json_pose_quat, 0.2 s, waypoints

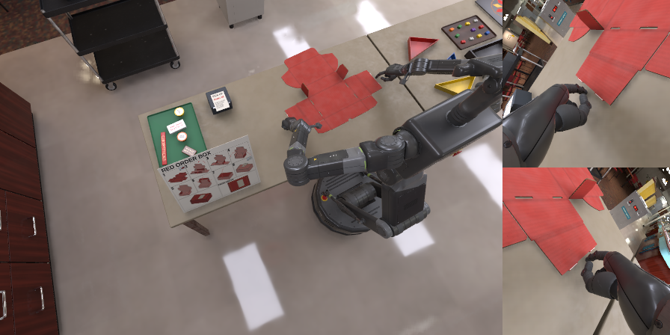R 442 -334 13, 0 -14 -99, 94 33 -4, 0, tips 33 78 95, 29 110 121, 5 40 64, -10 37 58, -22 38 55. L 428 337 13, 0 14 -99, -96 29 4, 0, tips 32 -78 94, 29 -110 122, 6 -40 64, -10 -38 59, -22 -38 54. Base. Camera -109 812 1309, 32 -14 -94, -46 -89 -3
{"right": {"position": [0.442, -0.334, 0.013], "rotation": [0.041, 0.577, 0.814, -0.054], "gripper": 0.000, "thumb": [0.033, 0.078, 0.095], "index": [0.029, 0.110, 0.121], "middle": [0.005, 0.040, 0.064], "ring": [-0.010, 0.037, 0.058], "little": [-0.022, 0.038, 0.055]}, "left": {"position": [0.428, 0.337, 0.013], "rotation": [0.041, -0.593, 0.802, 0.058], "gripper": 0.000, "thumb": [0.032, -0.078, 0.094], "index": [0.029, -0.110, 0.122], "middle": [0.006, -0.040, 0.064], "ring": [-0.010, -0.038, 0.059], "little": [-0.022, -0.038, 0.054]}, "base": [0.000, 0.000, 0.000]}

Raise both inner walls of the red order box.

{"right": {"position": [0.441, -0.325, 0.011], "rotation": [0.042, 0.577, 0.814, -0.054], "thumb": [0.032, 0.078, 0.095], "little": [-0.021, 0.037, 0.054]}, "left": {"position": [0.426, 0.328, 0.012], "rotation": [0.038, -0.594, 0.802, 0.054], "ring": [-0.010, -0.038, 0.058], "little": [-0.022, -0.037, 0.055]}}
